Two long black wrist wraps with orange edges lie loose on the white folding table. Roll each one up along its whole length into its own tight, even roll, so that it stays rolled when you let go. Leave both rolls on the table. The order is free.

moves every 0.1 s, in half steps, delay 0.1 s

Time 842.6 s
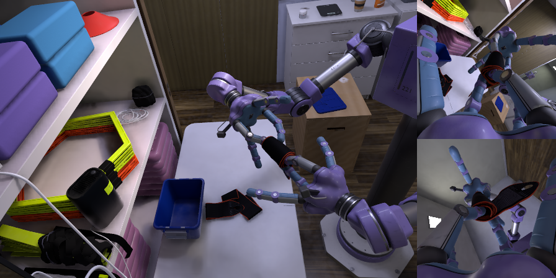C544 R527644399553522418581517557014t500484679i646500658m500518679r354500657 L532650381445514583487401508002t500513682i631500669m503491683r369500669

Rt500505500m500495500
Rt500505500m500495500
Rt500505500m500494500
Rt500506499m500493499
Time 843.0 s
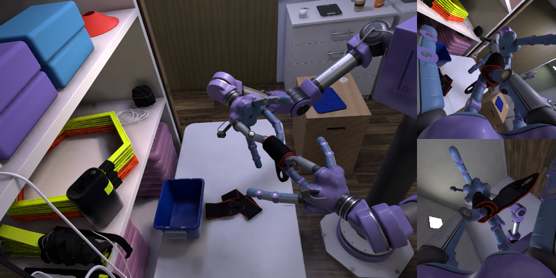C544 R527644399553522418581516557006t500489680i646500658m500514680r354500657 L532650381445514583487401508002t500513682i631500669m503491683r369500669

Rt500508500m500491499
Rt500507498m500492496
Rt500511494i497500503m500486492r503500503
Rt500514492i493500506m500479490r508500506
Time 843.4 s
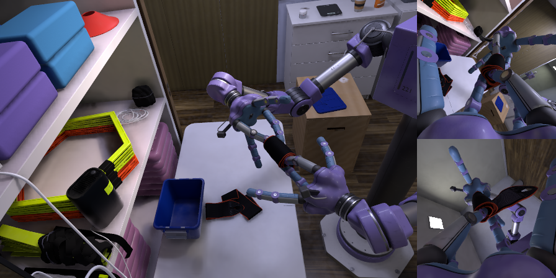C544 R527644399553522418581516557004t500491682i646500658m500514683r354500657 L532650381445514583487401508002t500513682i631500669m503491683r369500669

Rt500514493i493500506
R498500500i492500506r508500506
Ri492500506r508500506
R498502500i492500506r508500505
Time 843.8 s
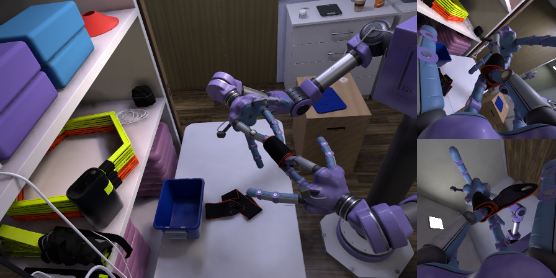C544 R527644399553522418581516557003t500490683i637500665m501512683r363500664 L532650381445514583487401508002t500513682i631500669m503491683r369500669

R498502500i492500505r508500505
Ri492500505r508500505
R498500500i492500505r507500504
R496500498i492500505r508500504
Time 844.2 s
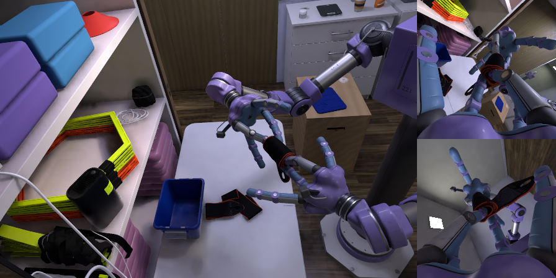C544 R526644400553522418581516557003t500490683i628500671m501512683r373500671 L532650381445514583487401508002t500513682i631500669m503491683r369500669

Rr508500504
Ri497500502
Ri499500500r504500503
Rr504500502
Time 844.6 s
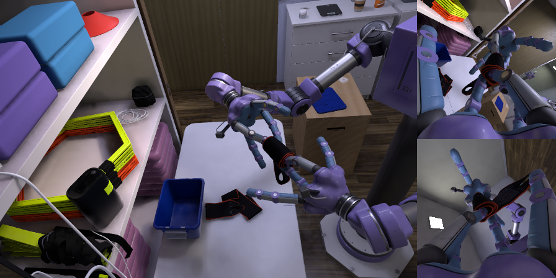C544 R526644399553522418581516557003t500490683i621500675m501512683r381500675 L532650381445514583487401508002t500513682i631500669m503491683r369500669

hold
Ri498500501
Ri497500501
hold
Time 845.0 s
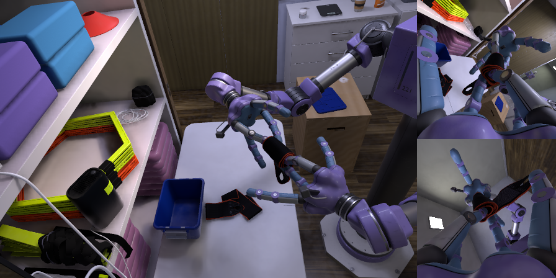C544 R526644399553522418581516557003t500490683i620500675m501512683r385500677 L532650381445514583487401508002t500513682i631500669m503491683r369500669

Ri497500501
Ri497500501
Ri498500501
hold
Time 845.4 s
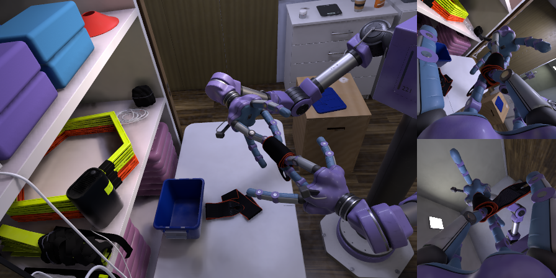C544 R526644399553522418581516557003t500490683i616500677m501512683r385500677 L532650381445514583487401508002t500513682i631500669m503491683r369500669

Lt500491495i501500499m497510495r499500499
Lt500497496i506500495m497498500r493500496
Lt500505497i513500491m497492497r488500492
L502500500t500511499i513500490m497486498r487500490
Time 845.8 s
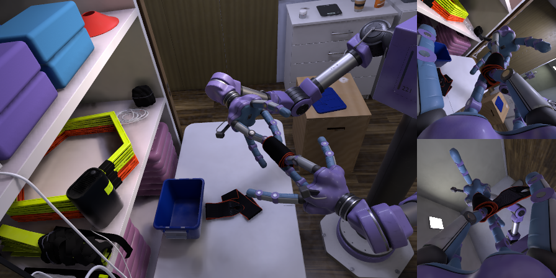C544 R526644399553522418581516557003t500490683i616500677m501512683r385500677 L532650381445514583487401508003t500514682i632500668m503492683r367500668

Lt500508498i509500493m498492492
Li505500496m499486496
Lm500493500r496500496
Lt500499500m500495502
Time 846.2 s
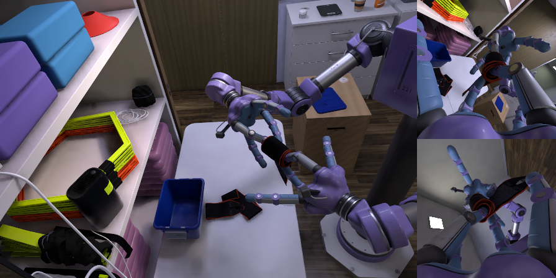C544 R526644399553522418581516557003t500490683i615500677m501512683r385500677 L532650381445514583487401508021t500523679i645500658m500482677r357500660

Lt500498499i499500501m500501500r498500498
Lt500495498i497500503m500507497r500501500
L498500498495502508500t500499500i499500500m500501500r497500497
L494500496484504525500t500498499i498500501m500504498r498500499
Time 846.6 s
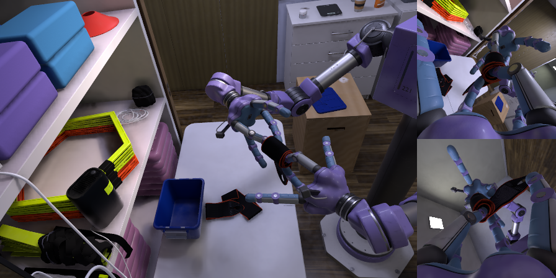C544 R526644399553522418581516557003t500490683i615500677m501512683r385500677 L532650381446514583488401509019t500519677i645500659m500481677r358500661

R498500500 L490498495469508545500t500496498i494500505m500506497r503500502
L487494493459512563500t500502502i502500498m500498502r496500497
L485490491450514574500
L485488491442514577500t500505503
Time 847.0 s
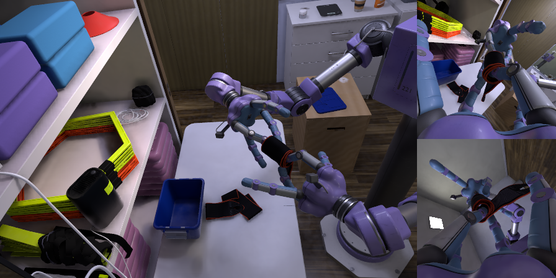C544 R525644399553522418581516557003t500490683i615500677m501512683r385500677 L530649380446514583525409532017t500519678i643500660m500482677r357500660

L485482493434516577500t500503501
L488480495434518577500m500499500
L490478497436520579500t500502500
L492480501440522581500t500501500
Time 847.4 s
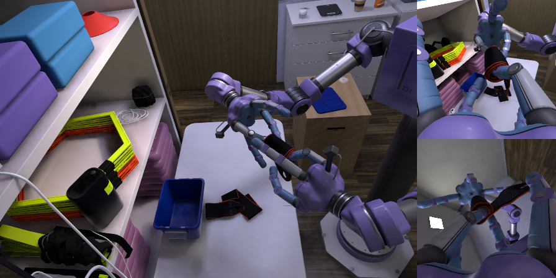C544 R525644399553522418581516557003t500490683i615500677m501512683r385500677 L527646378447521582572460557024t500523679i646500657m500479679r354500658

L496478504444522581500
L498480504448522580500
L502482506450520582500t500499500
L505486508452520584500
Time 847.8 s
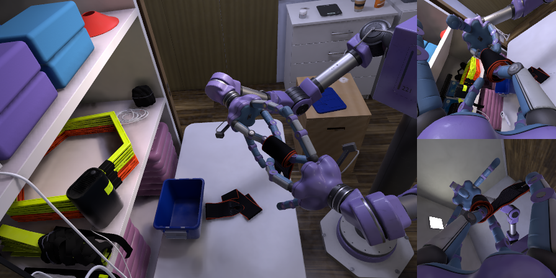C544 R525644399553522418581516557003t500490683i615500677m501512683r385500677 L526641379447522582583531546025t500523679i646500657m500479679r354500658

L509488507456518584500
L511488507460516583500
L515492509454516584500
L517494511447516586500
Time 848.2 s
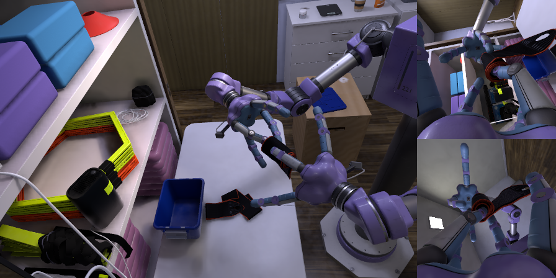C544 R525644399553522418581516557003t500490683i615500677m501512683r385500677 L528639380445515583550585518024t500523679i646500657m500479679r354500658

L517494513445516587500t500499499
L517500513444514585500
L517504511444514583500
L517506509444514581500
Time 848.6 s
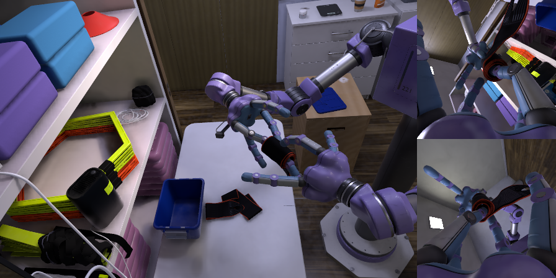C544 R525644399553522418581516557003t500490683i615500677m501512683r385500677 L532638383445514583489596476024t500522679i646500657m500479679r354500658

L515510509440516581500
L513512509432520582500
L511514507428522580500
L508516503436520577500
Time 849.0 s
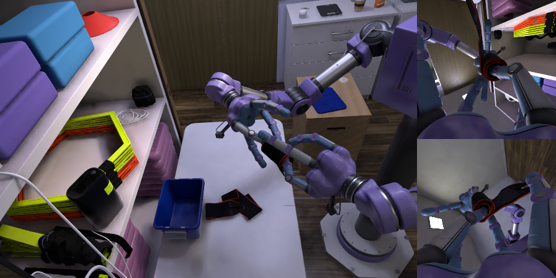C544 R525644399553522418581516557003t500490683i615500677m501512683r385500677 L535640385446518582441561448024t500522679i646500657m500479679r354500658

L506516502446520576500
L504516500457518566500
L502514498468514549500t500496500m500505500
L500508498482508525500
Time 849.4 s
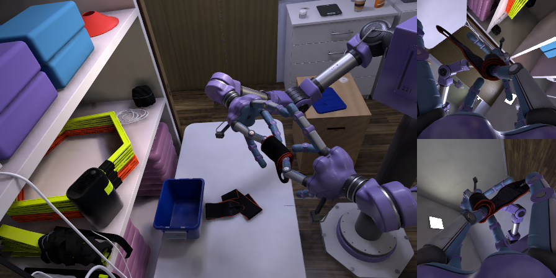C544 R525644399553522418581516557003t500490683i615500677m501512683r385500677 L536644385446522581416492447023t500522679i646500657m500479679r354500658

L500502498493502509500t500496500m500505500
Lt500496500m500505500
L500500500t500496500m500505500
Lt500496500m500505500
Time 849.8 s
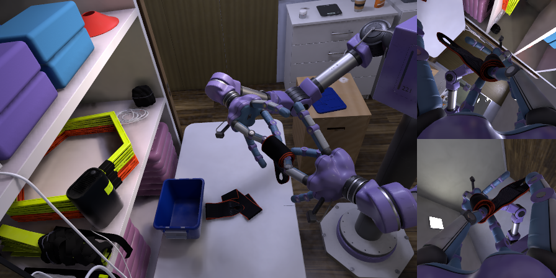C544 R525644399553522418581516557003t500490683i615500677m501512683r385500677 L536644385446523581416482449012t500516679i646500657m500484679r354500658

Lt500495500m500506499
Lt500495500m500506499
Lt500494499m500507499
Lt500493499m500508500
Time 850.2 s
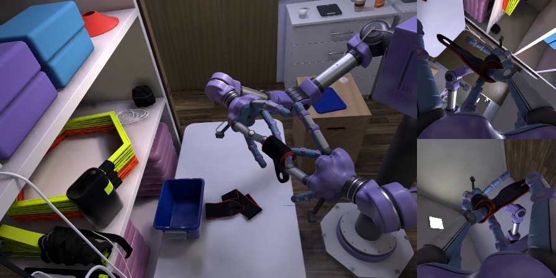C544 R525644399553522418581516557003t500490683i615500677m501512683r385500677 L536644385446523581416483449006t500513680i646500657m500487680r354500658

Lt500495498i500500501m500507497
Lt500490495i498500503m500513493r504500503
Lt500487493i493500506m500518489r508500506
Lr508500506
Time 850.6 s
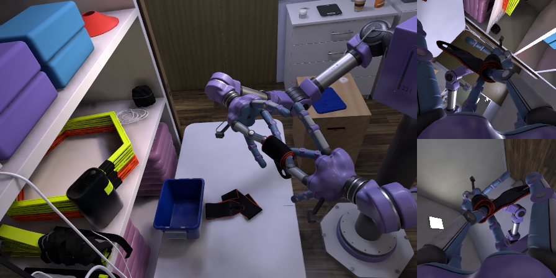C544 R525644399553522418581516557003t500490683i615500677m501512683r385500677 L536644385446523581416483449004t500512681i646500658m500488682r356500659

L500502498i489500509r508500506
Li494500505r508500506
L500502498i496500503r508500505
L498502498i497500502r508500505
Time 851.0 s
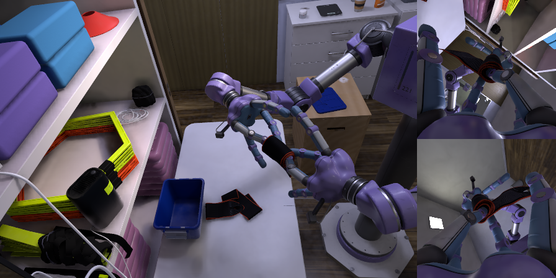C544 R525644399553522418581516557003t500490683i615500677m501512683r385500677 L536645384446523581416483449004t500512681i632500669m500488682r366500667

L498500496r508500505
Lr507500504
L498500498r507500504
Li499500501r507500504
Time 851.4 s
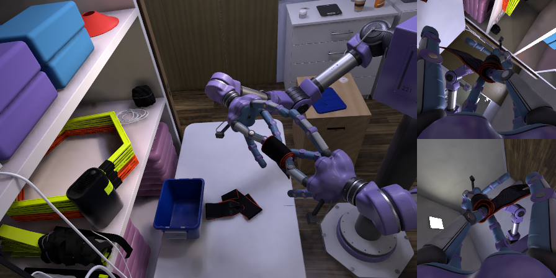C544 R525644399553522418581516557003t500490683i615500677m501512683r385500677 L536645384446523581416483449004t500512681i629500671m500488682r375500672

hold
L500500500i499500500r507500504
Lr507500504
hold
